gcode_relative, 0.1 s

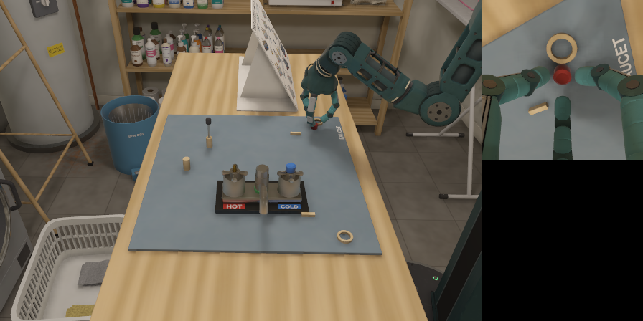R 440 -81 44, 0 0 -100, -73 68 0, 31, tips 0 -24 152, 20 12 152, -21 12 152. Base. Camera 390 1001 680, 19 -78 -60, -97 -25 1

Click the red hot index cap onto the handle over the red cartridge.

G91 G1 X0.0 Y0.3 Z-5.9 A0.0 B0.0 C0.0 S30.9
